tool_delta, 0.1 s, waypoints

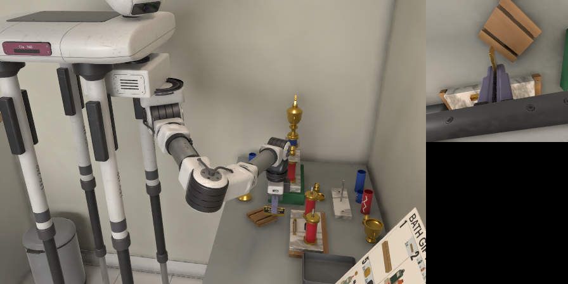R 184 790 1107, -1 100 0, 17 0 99, 3. Base. Camera 856, -1 44 90, 100 3 0

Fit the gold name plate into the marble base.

R490495497500499526497 B500500500
